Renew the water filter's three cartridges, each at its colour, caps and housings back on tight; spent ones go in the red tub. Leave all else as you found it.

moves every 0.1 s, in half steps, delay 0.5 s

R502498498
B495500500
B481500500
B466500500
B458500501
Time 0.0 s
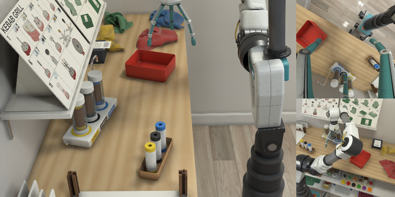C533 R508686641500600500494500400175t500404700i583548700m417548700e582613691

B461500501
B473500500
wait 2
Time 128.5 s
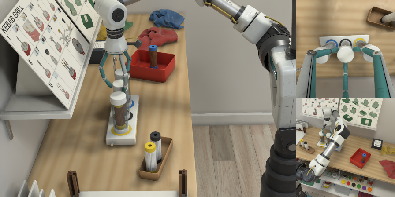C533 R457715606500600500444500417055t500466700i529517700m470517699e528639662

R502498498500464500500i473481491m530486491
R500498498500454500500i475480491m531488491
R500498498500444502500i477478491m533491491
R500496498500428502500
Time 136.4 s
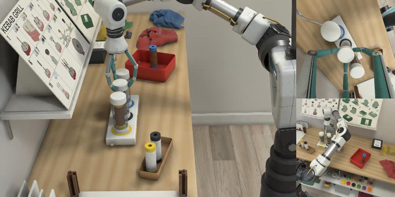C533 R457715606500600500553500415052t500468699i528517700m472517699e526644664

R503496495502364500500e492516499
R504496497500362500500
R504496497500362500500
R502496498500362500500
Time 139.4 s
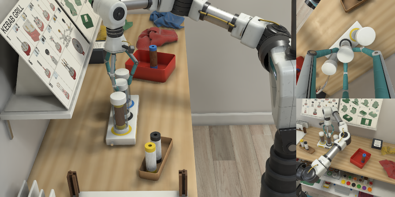C533 R457714606500600500403500474054t500467699i528517700m471517700e521659667

R502498498500632500500t500499500e504486497
R504498497500632500500
R504496497500632500500
R504498497500632500500
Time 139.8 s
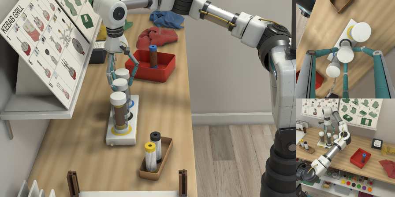C533 R457714606500600500400500505058t500464699i530518700m469518700e521657667

R502498498500632500500
R502496498500632500500
R502496498500632500500
R502498498500632500500e504488497
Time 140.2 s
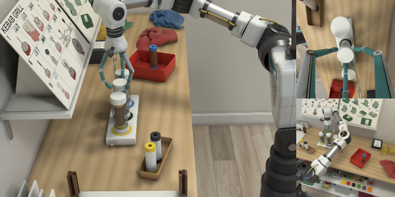C533 R457714606500600500430500572061t500464699i532519700m468518700e522655667

R502498498500632500500
R504498497500632500500
R504496497500632500500
R504498497500632500500
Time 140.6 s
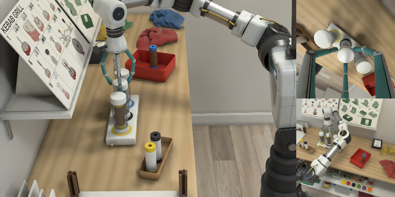C533 R457714606500600500499500600061t500463699i532519700m468518700e522653667

R502498498500632500500e506486497
R502498498502632500500
R502496498502632500500
R502498498500632500500
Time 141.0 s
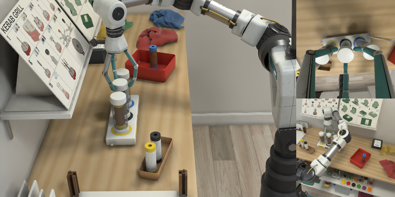C533 R457714606500600500569500573061t500463699i532519700m468518700e523651666

R502498498500632500500
R504498497500632500500e507482495
R504498497500632500500
R503496495500624500500
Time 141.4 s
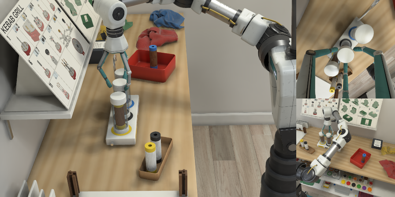C533 R457714606500600500600500504061t500463699i532519700m468518700e524648666

R502496498500590500500
hold
hold
hold
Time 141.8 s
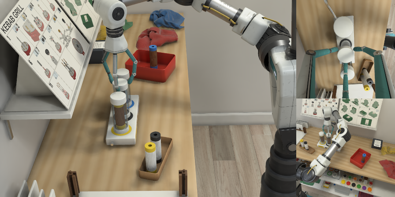C533 R457714606500600500575500434061t500463699i532519700m468518700e525646665

hold
hold
Rt500505500i495497500m505497500
R504498497500498500500
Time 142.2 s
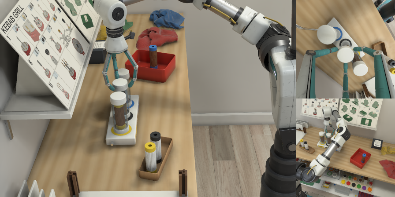C533 R457714606500600500528500404061t500463699i532519700m468518700e526643664

R504498497500490500500t500505500i495497500m505497500
R504498497500480500500i496497499m504498499
R502498498500458500500t500508498i490494497m512494497
R502498498500432500500t500514497i484489495m519491495
R502498498500404500500t500515496i483489495m520490494
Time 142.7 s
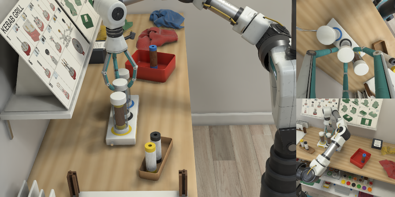C533 R457714606500600500526500403056t500466699i530517700m470517700e526643664

R502496498500382502500m519490495
R504496497500370502500t500513497m518489495e493516505
R504496497500364502500
R504496497502364500500
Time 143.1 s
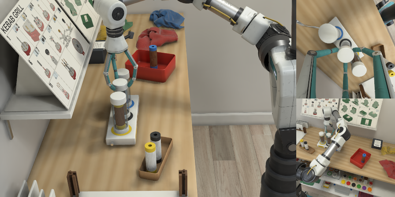C533 R457714606500600500540500408053t500467699i528517699m471516700e526643664

R502496498502362500500
R502496498502362500500
R502496498500362500500
R504496497500364500500e497514505
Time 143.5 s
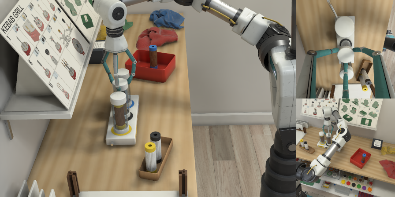C533 R457714606500600500588500453052t500468699i528517699m472516700e525646665

R502496498500364500500
R504496497500362500500
R504496497500362500500
R504496497500362500500
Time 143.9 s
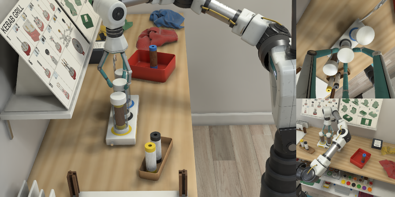C533 R457714606500600500595500531052t500468699i527517699m472516700e524649666

R502496498500364500500
R502496498500364500500e496514503
R502496498500362500500
R504496497500362500500
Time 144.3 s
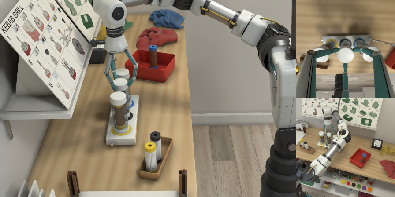C533 R457714606500600500545500589052t500468699i528517699m472516700e523651666

R502496498500362500500
R502496498500364500500
R502496498500364500500i484488495m519490495e496514503
R502496498500362500500
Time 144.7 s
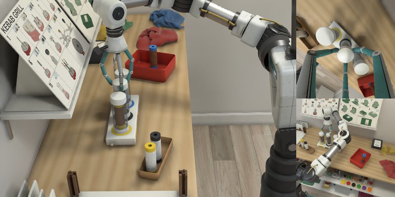C533 R457714606500600500468500595052t500468699i528516699m472516700e522654666

R502496498500370500500
R504496497500406500500
hold
hold
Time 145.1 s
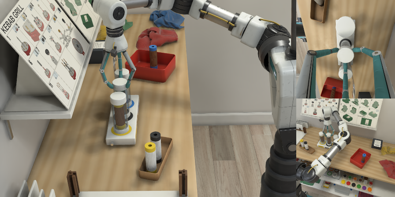C533 R457714606500600500410500544052t500468699i528517699m472516700e521656667

hold
hold
hold
Rt500507499i492494498m509495498
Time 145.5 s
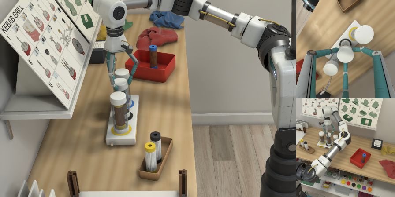C533 R457714606500600500402500478052t500467699i528516699m472516700e521658667

R502498498500502500500t500499500i500500501m500500501
R502498498500512500500i501500500m499500500
R502498498500528500500t500499500i501501500m499501500
R502498498500564500500t500498500i501501499m499501499
R502498498500596500500i501501500m498500500
R504498497500620500500i501501500e504488499
R504498497500628500500i501501500m498501500
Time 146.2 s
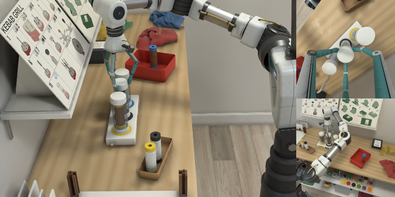C533 R457714606500600500403500475054t500467699i529517700m471517700e521658667

R504496497500632500500i501501500m499501500
R502498498500632500500t500499500
R502498498500634500500
R502498498500632500500e504490499
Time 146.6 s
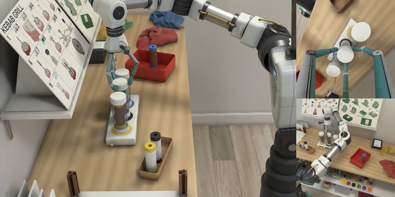C533 R457714606500600500400500505058t500464699i530517699m470518700e521658667

R502496498500632500500
R502496498500632500500
R502496498500634500500
R502498498500634500500e506486499
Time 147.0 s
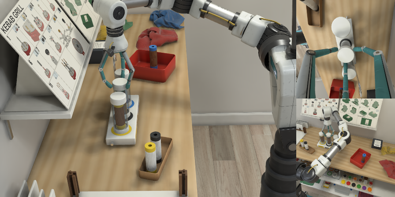C533 R458714606500600500430500572061t500464699i532518700m468519700e521656667

R504498497500632500500
R504498497500632502500
R504496497502632500500
R502498498500632500500
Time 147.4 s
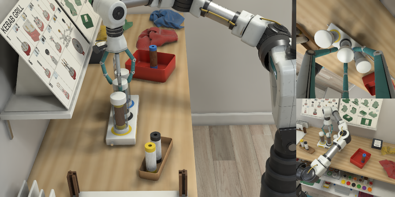C533 R457714606500600500500500600061t500463699i532518700m468519700e522654666

R501498496500632500500
R502498498500632500500e505484495
R504496497500634500500
R504496497500634500500
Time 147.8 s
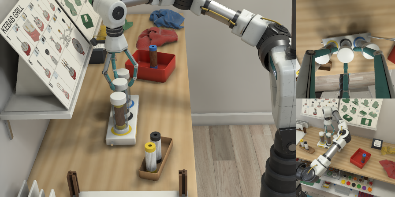C533 R457714606500600500569500572061t500463699i532518700m468519700e523651666

R502498498500632500500
R502498498500632500500
R502498498500632500500
R502496498500626500500e505482491
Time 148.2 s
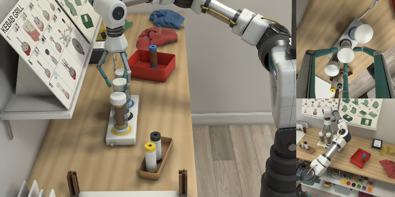C533 R457714606500600500600500503061t500463699i532518700m468519700e524649666

R502498498500590500500
hold
R502498498500518500500
hold
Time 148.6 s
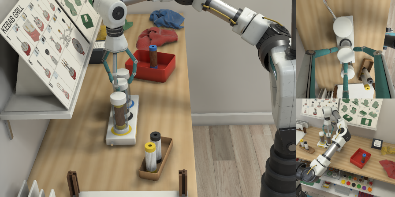C533 R457714606500600500574500433061t500463699i532518700m468519700e525646665

hold
hold
R504498497500498500500t500504501i496497500m505497500
R504498497500496500500
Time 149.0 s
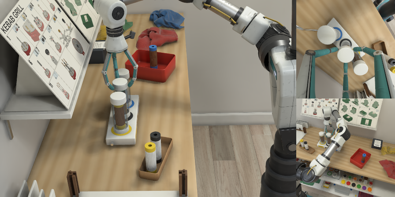C533 R457714606500600500526500403061t500463699i532518700m468519700e526643664

R504498497500490500500t500505500i496497500m505497500
R502498498500480500500i497498499m504498499
R502498498500456500500t500509498i490494498m511494497
R502498498500432500500t500514497i484490496m518491495
R502496498500402500500t500515496i482489495m519490495
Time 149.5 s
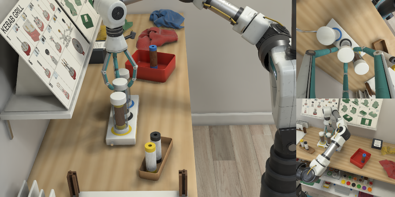C533 R457714606500600500524500403059t500464699i531518700m469518700e526643664

R502496498500382502500
R504496497500368502500
R504496497500364502500t500513497e495514505
R503496495502362500500
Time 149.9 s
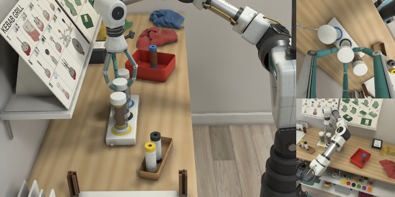C533 R457714606500600500534500406054t500467700i528517700m471516700e526643664

R503496495502362500500
R503496495500362500500
R502496498500362500500
R502496498500360502500
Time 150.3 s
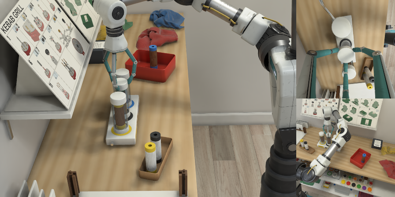C533 R457714606500600500583500444052t500468699i528517699m472517700e525646665

R504496497500360502500
R504496497500360500500e494516503
R502496498500362500500
R502496498500362500500
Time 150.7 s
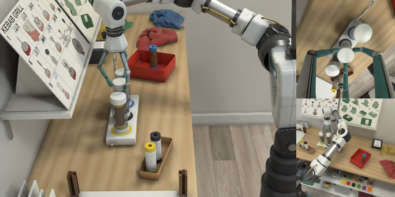C533 R457714606500600500598500520052t500468699i528516699m472516700e524649665

R504496497500362500500
R504496497500362500500
R502496498500362500500e499512504
R502496498500362500500
